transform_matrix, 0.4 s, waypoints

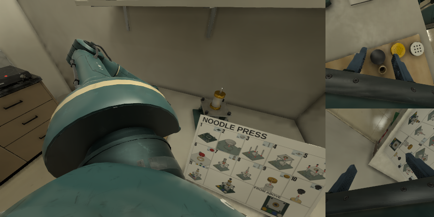R 407 -90 360, 0 0 -100, 0 100 0, 110. L 232 457 74, 10 -49 -86, -98 -21 1, 56. Base. Head 66 42. Camera 63 77 590, 30 69 -66, 92 -40 0
right matrix: -1.000 0.001 0.001 0.407 0.001 1.000 0.000 -0.090 -0.001 0.000 -1.000 0.360; gripper: 0.110
left matrix: 0.190 -0.977 0.096 0.232 -0.843 -0.213 -0.493 0.457 0.502 0.013 -0.865 0.074; gripper: 0.056
base: 0.000 0.000 0.000
head: 1.159 0.726

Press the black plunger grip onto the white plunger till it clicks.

right matrix: -1.000 0.001 0.001 0.407 0.001 1.000 0.000 -0.091 -0.001 0.000 -1.000 0.361
left matrix: 0.189 -0.977 0.094 0.232 -0.845 -0.211 -0.491 0.457 0.499 0.014 -0.866 0.068
base: -0.001 0.000 0.000
head: 1.156 0.726
